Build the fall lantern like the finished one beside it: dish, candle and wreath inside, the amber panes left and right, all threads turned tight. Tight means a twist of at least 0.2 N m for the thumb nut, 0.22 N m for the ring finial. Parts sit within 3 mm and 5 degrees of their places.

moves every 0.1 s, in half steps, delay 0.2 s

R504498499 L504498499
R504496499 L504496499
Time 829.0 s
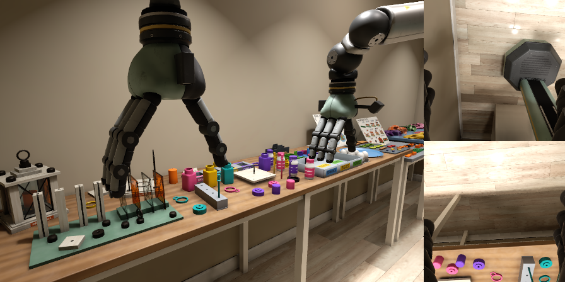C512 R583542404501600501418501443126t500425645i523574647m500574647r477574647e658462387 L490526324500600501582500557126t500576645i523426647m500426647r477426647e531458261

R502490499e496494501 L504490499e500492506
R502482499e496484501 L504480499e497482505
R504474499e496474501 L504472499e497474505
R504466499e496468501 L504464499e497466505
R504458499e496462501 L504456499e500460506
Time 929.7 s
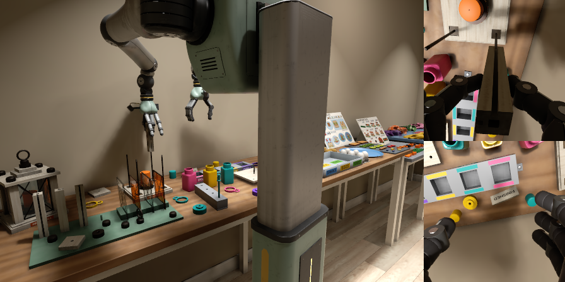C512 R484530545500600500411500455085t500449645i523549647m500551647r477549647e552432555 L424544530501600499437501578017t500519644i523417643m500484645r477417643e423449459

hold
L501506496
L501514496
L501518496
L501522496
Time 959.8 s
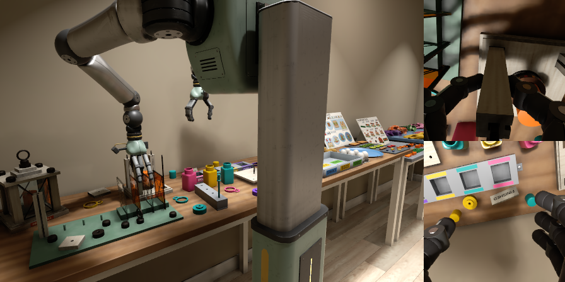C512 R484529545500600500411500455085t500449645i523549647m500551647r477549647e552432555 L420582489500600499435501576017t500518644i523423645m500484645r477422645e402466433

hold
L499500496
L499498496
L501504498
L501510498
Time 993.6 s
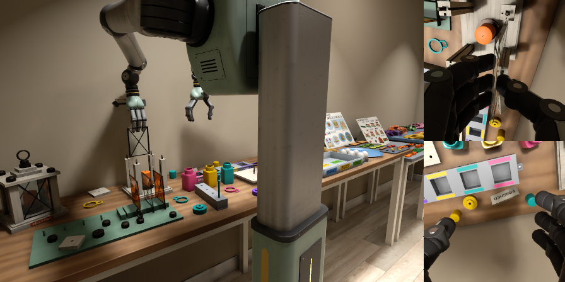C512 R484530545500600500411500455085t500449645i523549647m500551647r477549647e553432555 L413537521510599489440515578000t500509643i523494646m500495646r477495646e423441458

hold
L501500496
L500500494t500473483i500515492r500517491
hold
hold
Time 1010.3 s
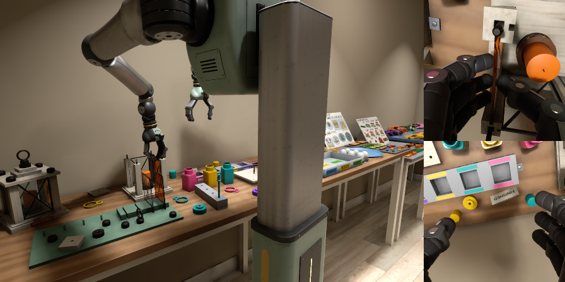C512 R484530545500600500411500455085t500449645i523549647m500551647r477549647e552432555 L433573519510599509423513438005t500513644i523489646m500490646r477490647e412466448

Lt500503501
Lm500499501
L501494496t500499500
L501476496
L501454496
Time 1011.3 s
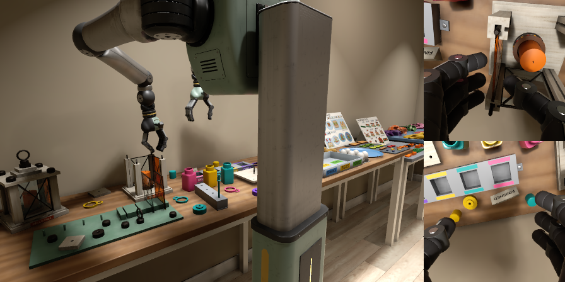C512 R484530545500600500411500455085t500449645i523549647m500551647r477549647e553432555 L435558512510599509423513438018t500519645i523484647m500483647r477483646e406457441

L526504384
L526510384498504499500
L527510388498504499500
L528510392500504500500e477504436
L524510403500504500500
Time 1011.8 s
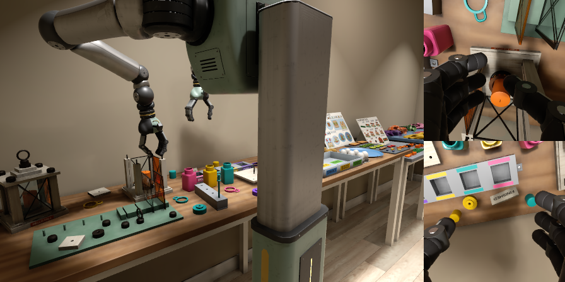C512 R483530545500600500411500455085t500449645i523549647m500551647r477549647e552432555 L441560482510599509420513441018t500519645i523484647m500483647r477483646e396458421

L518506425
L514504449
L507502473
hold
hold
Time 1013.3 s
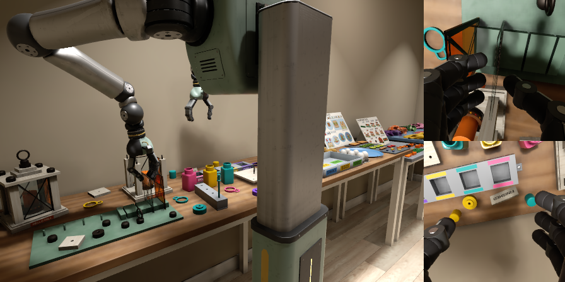C512 R483530545500600500411500455085t500449645i523549647m500551647r477549647e552432555 L437576462510599508419513443018t500519645i523484647m500483647r477483646e392466404

hold
Lt500499500i500502500m500503500r500501500
Lt500495500i500505500m500506500r500505500
hold
Li500505500m500506500r500505500
Lt500495500i500505500m500506500r500505500
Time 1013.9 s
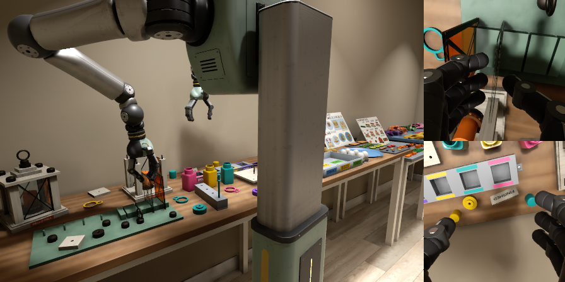C512 R483530545500600500411500455085t500449645i523549647m500551647r477549647e552432555 L437576462510599509419513443011t500516645i523487647m500488647r477486647e392466404

Lt500495500i500505500m500506500r500505500
Li500506500m500506500r500505500
Lt500495500i500505500r500505500
Lt500499500i500501500m500502499r500502500
Lt500488494i500506497m500508496r500505497
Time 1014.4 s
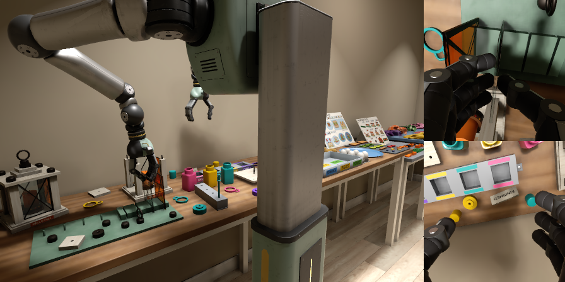C512 R483530545500600500411500455085t500449645i523549647m500551647r477549647e552432555 L437576462510599509419513443000t500511645i523493647m500494648r477492647e392466404

Lt500477487i500512494m500514493r500511495
Lt500469480i500516491m500519490r500515492
L501494498t500471481
L501474498t500471481i500516491m500519490r500515492
L502446499i500516492
L502418499
Re496500499 L502398499e496438486
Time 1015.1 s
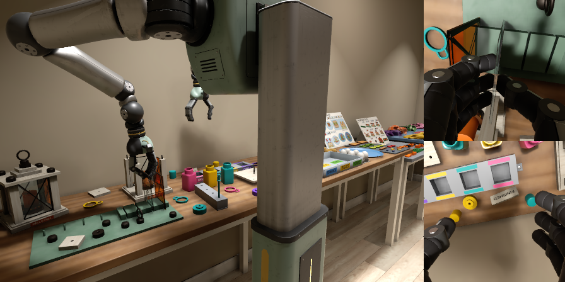C512 R483530545500600500411500455085t500449645i523549647m500551647r477549647e552432555 L437570462510599509419513443000t500509644i523495646m500495647r477494646e392463403

L501386502e498430484
L500382506500506500500e503430487
L497398521498532501500e507438511
L492420539498562501500e512446536
L488444557498586499500e516456560
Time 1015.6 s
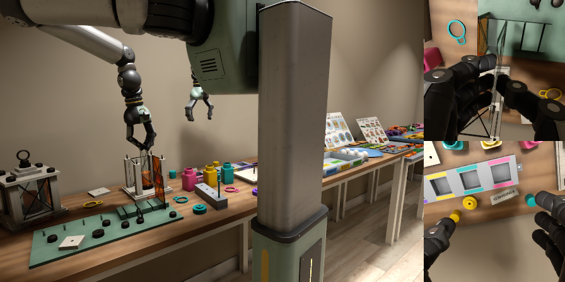C512 R483529545500600500411500455085t500449645i523549647m500551647r477549647e552432555 L436541464511599508414513451000t500509644i523495646m500495647r477494646e392445400

L486462566499598498500e522460575
L487472569500604500500
L487478568501604502500
L489486567501602502500
L488494563500594500500
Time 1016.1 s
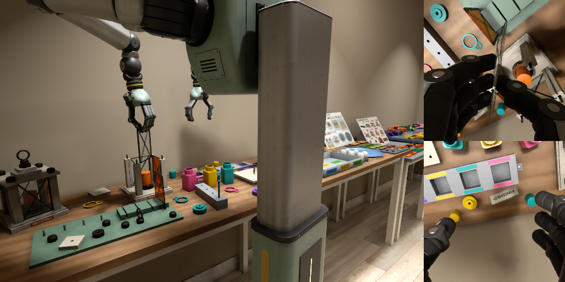C512 R483530545500600500411500455085t500449645i523549647m500551647r477549647e552432555 L432531481512599496407513536000t500509644i523495646m500495647r477494646e398435419

L491506544500564500500
L494514524502534501500e520498536
L498514507502514501500e509502518
L498506501e505504511
hold
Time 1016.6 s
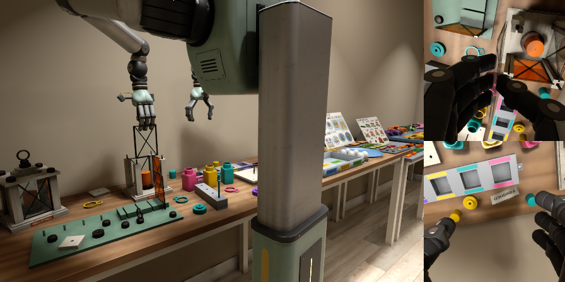C512 R484530545500600500411500455085t500449645i523549647m500551647r477549647e552432555 L430533492508599490437512576000t500509644i523495646m500495647r477494646e405432433

L501500498
hold
hold
L503508512
L504518524
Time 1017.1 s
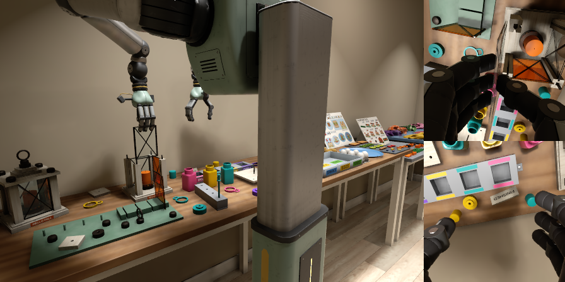C512 R484530545500600500411500455085t500449645i523549647m500551647r477549647e552432555 L430533492508599491437512577000t500509644i523495646m500495647r477494646e405432433

L505520528
L507518525
L505512513
L502506501
L501504496
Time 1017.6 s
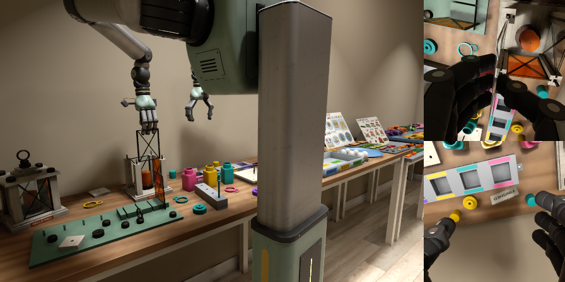C512 R484530545500600500411500455085t500449645i523549647m500551647r477549647e552432555 L431538498508599490437512577000t500509644i523495646m500495647r477494646e408436439

L501506496
L499506498
L499506498
hold
hold
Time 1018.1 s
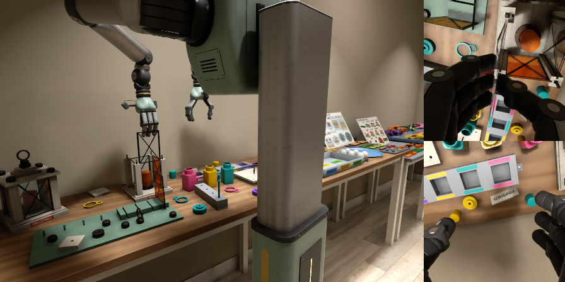C512 R483530545500600500411500455085t500449645i523549647m500551647r477549647e552432555 L431540498508599491437512577000t500509644i523495646m500495647r477494646e408437440

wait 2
L501498498
L501506498
L501522498
L499540496
L499554496
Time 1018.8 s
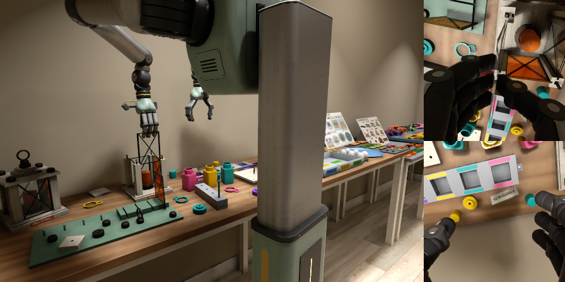C512 R484530545500600500411500455085t500449645i523549647m500551647r477549647e552432555 L431542498508599491437512576000t500509644i523495646m500495647r477494646e408438440

L501564498
L501570498502500499500
L501574498t500472482m500520489r500515493
L501574496e509544518
Re496506501 L501562498
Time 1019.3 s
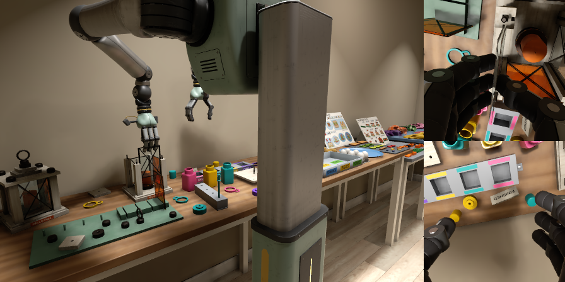C512 R484530545500600500411500455085t500449645i523549647m500551647r477549647e552432555 L431560498508599491437512576000t500509644i523495646m500495647r477494646e408450443

L501544498
L501532498
L501520498
L499512496
hold
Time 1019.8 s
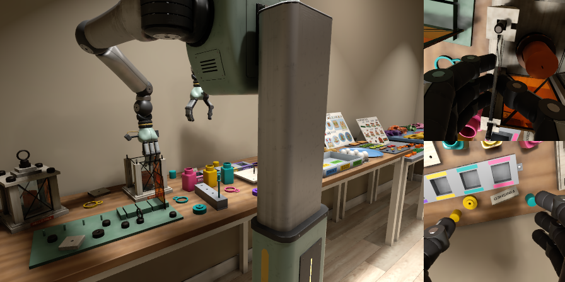C512 R484530545500600500411500455085t500449645i523549647m500551647r477549647e553432555 L431572499508599491437512577000t500509644i523495646m500495647r477494646e409457446

L501502496
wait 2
Lt500485492i500508496m500510495r500508496
Lt500500501i500501500m500501500r500501500
Lt500501500i500499500m500499500r500499500
hold
Lt500500499i500499500m500499500r500499500
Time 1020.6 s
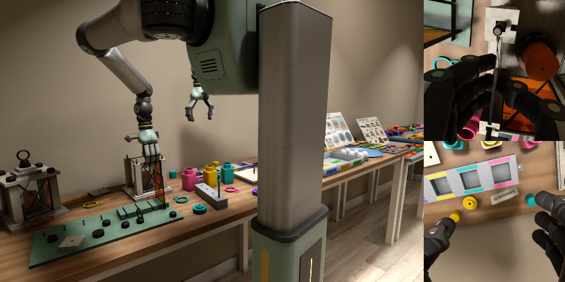C512 R484530545500600500411500455085t500449645i523549647m500551647r477549647e552432555 L431573499508599491437512577000t500511645i523493647m500493647r477492646e409458446

Lt500501500i500499500r500499500
Lt500505500i500495500m500495500r500495500
Lt500510500i500489500m500489499r500490500
Lt500510500i500491500r500492500
Lt500505500m500494499
Lm500498500
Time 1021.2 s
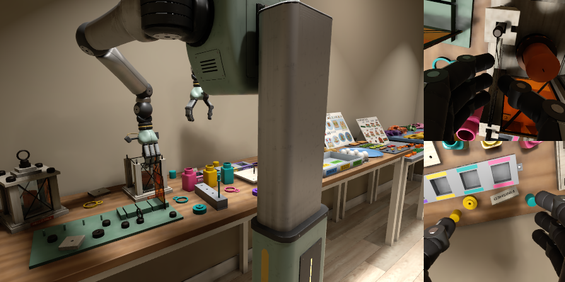C512 R484530545500600500411500455085t500449645i523549647m500551647r477549647e553432555 L431573498508599491437512577011t500516644i523487646m500487647r477486646e409458446

hold
L499484498
L499460498
L506444492500490500500
L519444478500472500500
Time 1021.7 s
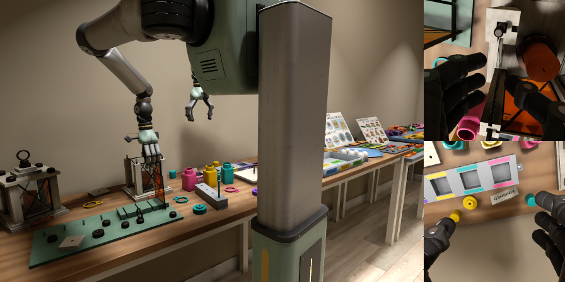C512 R484530545500600500411500455085t500449645i523549647m500551647r477549647e553432555 L431571498508599491437512577019t500520644i523483647m500483646r477483646e409456445

L533460460499446498500
L545482443499420498500e465508445
L553496433500404500500
L557500432500396500500
L558502431499398498500
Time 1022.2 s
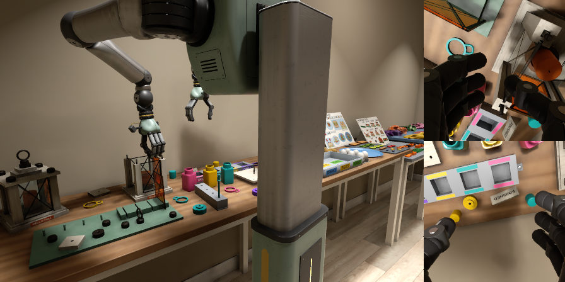C512 R484529545500600500411500455085t500449645i523549647m500551647r477549647e552432555 L439561489512599496409512539019t500520644i523483647m500483646r477483646e401454432

L559500433499400498500
L551500441498410499500e490526470
L540500454498430499500e496514486
L526500473500456500500
L511500487500480500500
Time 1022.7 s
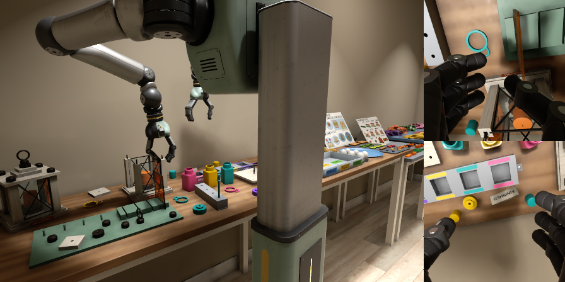C512 R483530545500600500411500455085t500449645i523549647m500551647r477549647e552433555 L453562473511599507412513455019t500519644i523483647m500483646r477483646e396462421

hold
hold
hold
L481512492
L462526489
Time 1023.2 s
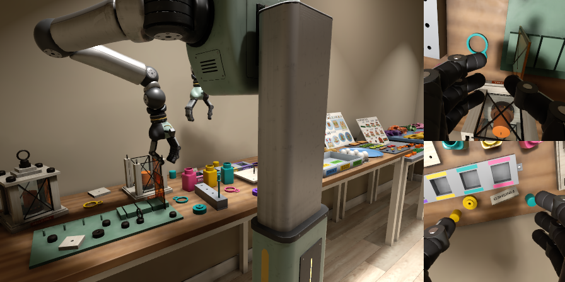C512 R483530545500600500411500455085t500449645i523549647m500551647r477549647e552433555 L455562470510599508419513443019t500519644i523483647m500483646r477483646e396463421

L458538488
L468544490
L481546492
L495542497
L502524499
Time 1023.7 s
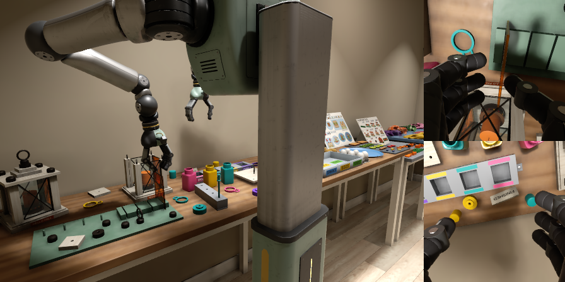C512 R483529545500600500411500455085t500449645i523549647m500551647r477549647e553433555 L446571468511599508419513443019t500519644i523483647m500483646r477483646e394468414

hold
hold
hold
Li500502500m500501500r500501500
Lt500496500i500505500m500504500r500504500
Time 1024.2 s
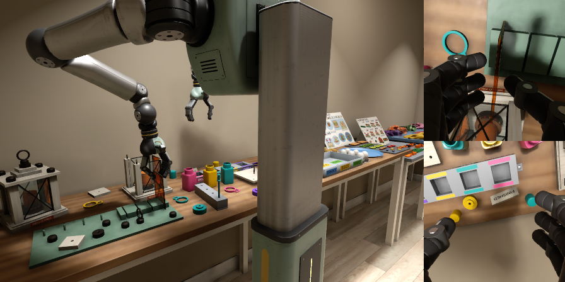C512 R484530545500600500411500455085t500449645i523549647m500551647r477549647e553433555 L446576469511599508419513443019t500519644i523483647m500483646r477483646e395471414

hold
Li500505500m500504500r500504500
Lt500496500i500505500m500504500r500504500
Lt500496500i500505500m500504500r500504500
Li500505500m500504500r500504500
Lt500496501i500505500m500505500r500505500
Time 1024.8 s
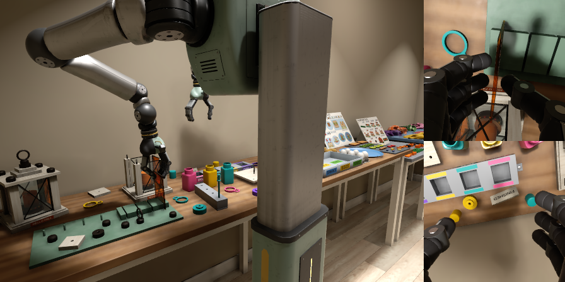C512 R483530545500600500411500455085t500449645i523549647m500551647r477549647e552433555 L446576469511599508419513443010t500515644i523489647m500488646r477488646e395471414

Lt500496501i500505500m500505500
Lt500496500i500503500m500505500r500505500
Lt500495498i500503499m500502499r500502499
Lt500484491i500509495m500507496r500508496
Lt500473483i500516492m500513493r500513493
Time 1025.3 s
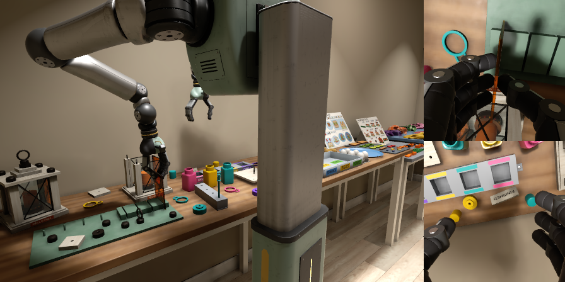C512 R483530545500600500411500455085t500449645i523549647m500551647r477549647e552433555 L446575469511599508419513443000t500511645i523494647m500494646r477493646e395470414

Lt500471481i500517491m500515492r500515492
L501494498i500518491m500515493r500516493
L501474498
L498448501e496464499
L490422511r500515492e493446498
L479406522500498500500e495440497
Re496500499 L471396530500496500500e497436497
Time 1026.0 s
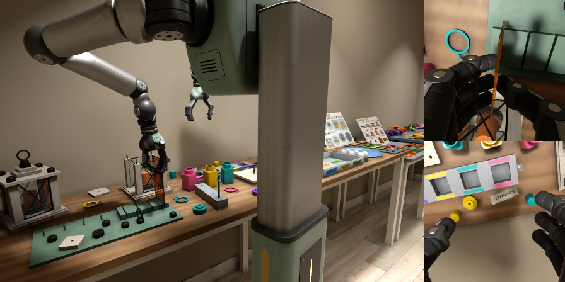C512 R483529545500600500411500455085t500449645i523549647m500551647r477549647e552432555 L446568469510599508419513443000t500509644i523495646m500495646r477494646e394464413

L466390538500496500500e499434496
L463388541500496500500e504432501
L459394542498494501500
L450416552e510440514
L440446563500496500500e515450527
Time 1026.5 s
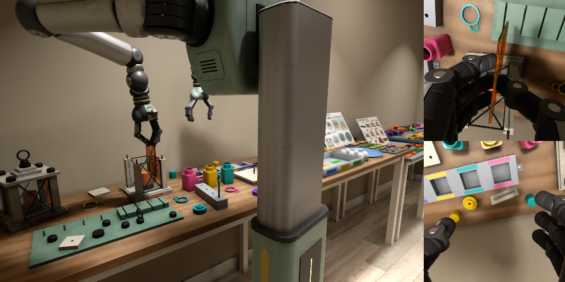C512 R483529545500600500411500455085t500449645i523549647m500551647r477549647e552432555 L437540478510599509421514440000t500509644i523495646m500495646r477494646e394446412

L430474574500496500500e517470541
L432496572500496500500e516492547
L451512550
L472516528
L488512509
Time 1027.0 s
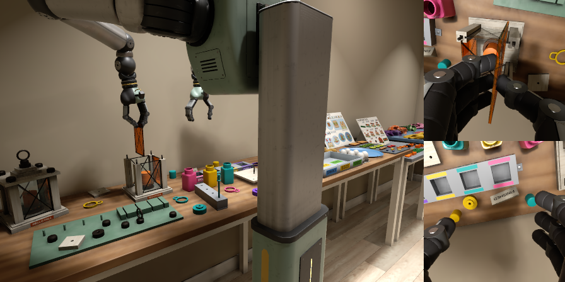C512 R483530545500600500411500455085t500449645i523549647m500551647r477549647e552432555 L420530496510599509423514437000t500509644i523495646m500495646r477494646e398439421

L496506501
hold
hold
L502500499
hold
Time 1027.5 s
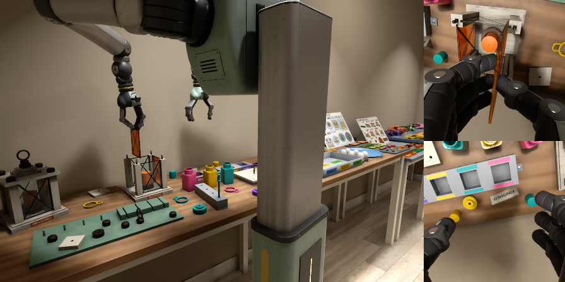C512 R484529545500600500411500455085t500449645i523549647m500551647r477549647e553432555 L417533499510599509423513437000t500509644i523495646m500495646r477494646e398441422

hold
hold
L487506499502498499500
L473516501502496499500
L469520502499496498500
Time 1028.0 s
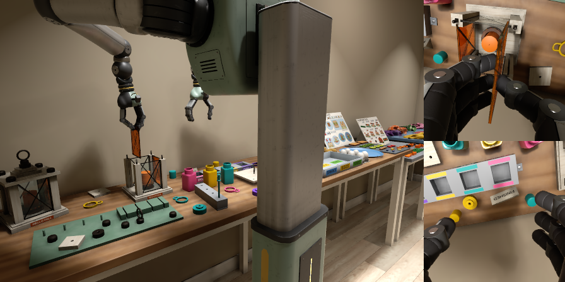C512 R484530545500600500411500455085t500449645i523549647m500551647r477549647e553432555 L416534499510599509424514437000t500509644i523495646m500495646r477494646e398441422

L474518503
L486510502502498499500
hold
hold
hold
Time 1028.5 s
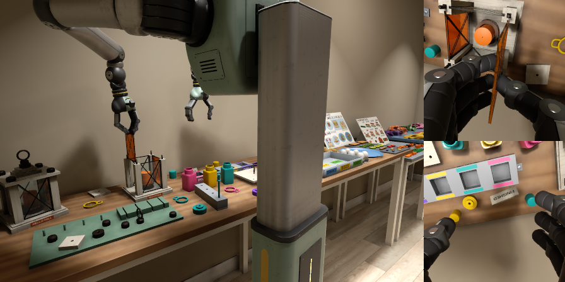C512 R483530545500600500411500455085t500449645i523549647m500551647r477549647e553432555 L410538500511599510425515435000t500509644i523495646m500495646r477494646e397444422

hold
L499500498
L499504498
L501506498
L501506498
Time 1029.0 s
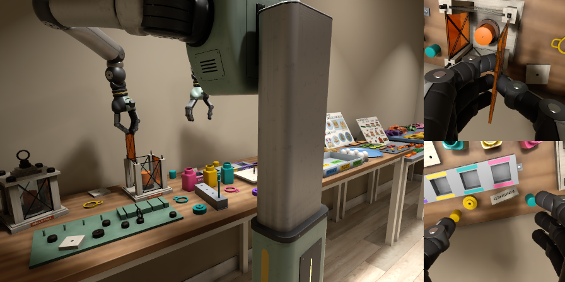C512 R483530545500600500411500455085t500449645i523549647m500551647r477549647e553432555 L410538500511599510425515435000t500509644i523495646m500495646r477494646e397444422

L501506498
L503506497
hold
hold
hold
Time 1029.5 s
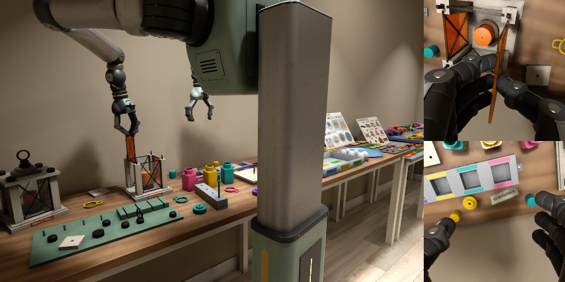C512 R483530545500600500411500455085t500449645i523549647m500551647r477549647e553432555 L411540500511599510425515435000t500509644i523495646m500495646r477494646e397445422

L501514498
L501530498
L501546498
L500558500t500473484i500518490r500516492
L501568498500500500500e505534519
L501574498
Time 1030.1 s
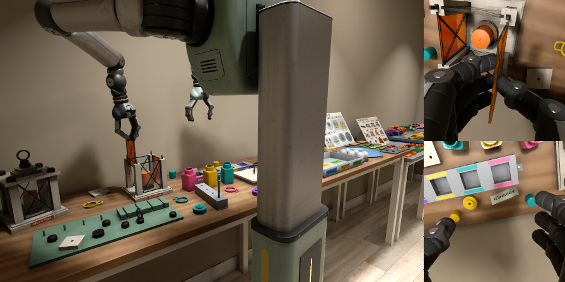C512 R483530545500600500411500455085t500449645i523549647m500551647r477549647e553432555 L410548500511599510425515435000t500509644i523495646m500495646r477494646e397451424

L501574498500500500500
L501570498
L501552498
L501536498
L501524498
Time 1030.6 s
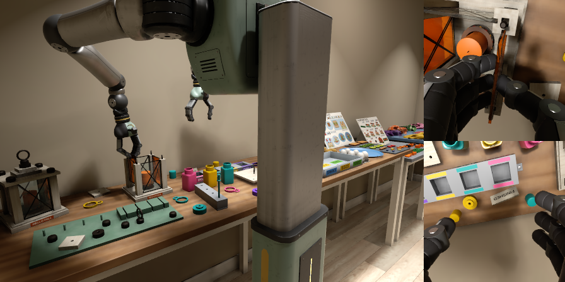C512 R483530545500600500411500455085t500449645i523549647m500551647r477549647e552432555 L410567500511599510425515435000t500509644i523496646m500495646r477494646e399461428

L503518497
L501508498
hold
hold
hold
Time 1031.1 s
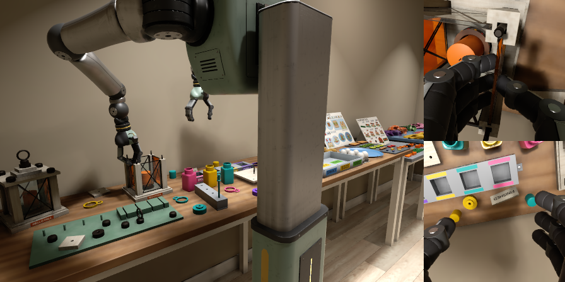C512 R484529545500600500411500455085t500449645i523549647m500551647r477549647e552432555 L410572500511599510425515435000t500509644i523496646m500495646r477494646e399464428

Rt500498501i500504500m500501500r500503500
Rt500492502i500517499m500506501r500517499
Rt500486502i500532495m500515501r500531496
Rt500480500i500540489m500520500r500543487
Rt500485499i500535486m500517498r500538483
Ri500523487m500510498r500523487
Rt500493498i500513490m500504499r500512491
